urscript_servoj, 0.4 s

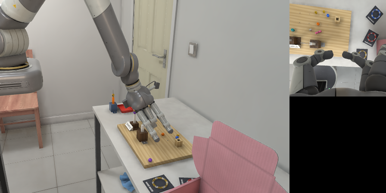R joints 48 38 19 122 39 1 14, 549 -239 164, 41 -3 -91, 0 -100 3, 25, tips 0 -25 157, 30 125 157, 0 23 160, -30 125 157. Torso joints 852. Base. Camera 148 -997 602, 41 84 -35, 90 -42 5
servoj([0.8452, 0.6607, 0.3343, 2.1331, 0.6889, 0.0164, 0.2499])
rq_move(213)
set_thumb([0.000, -0.025, 0.157])
set_index([0.030, 0.125, 0.157])
set_middle([0.000, 0.023, 0.160])
set_ring([-0.030, 0.125, 0.157])
set_torso([0.852])
set_base([0.000, 0.000, 0.0000])

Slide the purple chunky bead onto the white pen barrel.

servoj([0.4916, 0.7890, -0.0805, 1.9281, 0.4444, 0.3104, 0.4214])
rq_move(214)
set_ring([-0.030, 0.124, 0.158])
set_base([0.000, 0.000, -0.0002])
